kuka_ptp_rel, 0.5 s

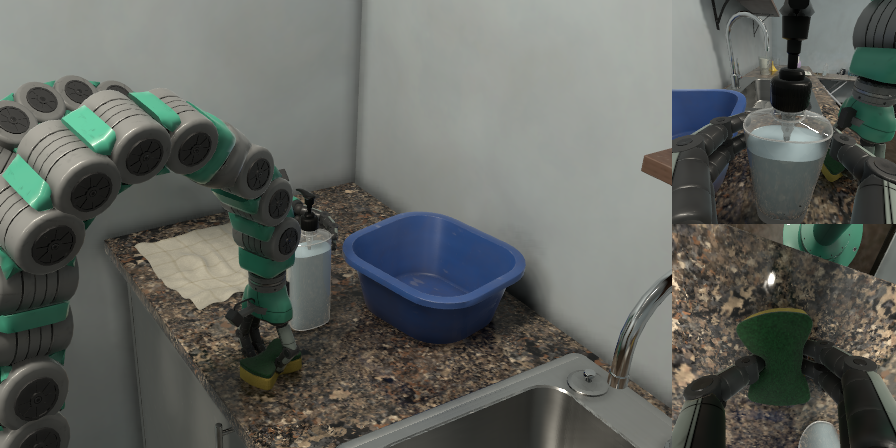R joints -10 4 6 29 -15 17 -87, 478 -167 934, 0 -1 -100, -24 97 -1, 25, tips 0 -23 145, 12 19 146, -12 19 146. L joints -30 11 33 20 28 24 -25, 618 -86 1070, -3 -98 -18, -100 3 -1, 74, tips 0 49 146, 12 -42 146, -12 -42 146. Camera -150 -1174 1817, 53 71 -47, 81 -59 3

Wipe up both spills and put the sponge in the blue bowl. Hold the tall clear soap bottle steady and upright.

R: PTP_REL {A1 -1.90, A2 -0.46, A3 -0.49, A4 0.57, A5 0.98, A6 -0.31, A7 1.92}
R: GRIP(10.6)
L: GRIP(58.9)
